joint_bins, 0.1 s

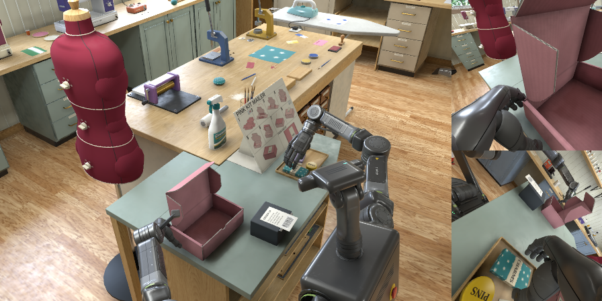R joints 132 72 -121 58 138 -94 -108, 484 -525 898, 19 2 -98, -2 100 2, 67, tips 15 6 124, 21 87 125, 4 88 125, -13 88 121, -27 90 109. L joints 109 40 -97 79 114 -46 18, 636 98 886, -20 -46 -86, -92 40 0, 74, tips 15 -2 124, 21 -91 125, 4 -91 125, -13 -91 122, -28 -93 108. Torso joints 155. Base. Camera -92 731 1920, 50 -65 -58, -80 -60 -2

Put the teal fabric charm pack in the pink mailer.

123 129 129 129 129 132 125 180 128 128 128 128 128 128 128 128 128 128 128 128 128 128 128 128 128 128 128 128 128 128 194 128 128 128 128 128 128 128 128 128 128 128 128 128 128 128 128 128 128 128
